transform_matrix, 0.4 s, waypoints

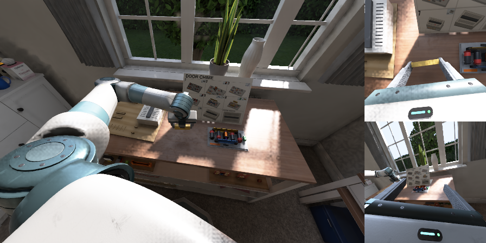R 280 -445 314, 77 63 -7, 57 -73 -38, 128. L 495 250 105, 31 17 -93, 47 -88 0, 89. Base. Head 30 50. Camera 120 38 652, 56 32 -76, 49 -87 0
right matrix: 0.295 0.565 0.770 0.280 -0.255 -0.731 0.633 -0.445 0.921 -0.383 -0.072 0.314; gripper: 0.128
left matrix: 0.824 0.473 0.312 0.495 0.440 -0.881 0.172 0.250 0.356 -0.004 -0.935 0.105; gripper: 0.089
base: 0.000 0.000 0.000
head: 0.516 0.865

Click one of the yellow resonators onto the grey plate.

right matrix: 0.294 0.566 0.770 0.280 -0.255 -0.730 0.634 -0.445 0.921 -0.383 -0.070 0.314
left matrix: 0.849 0.417 0.324 0.537 0.389 -0.909 0.151 0.091 0.357 -0.002 -0.934 0.098; gripper: 0.079
head: 0.514 0.865
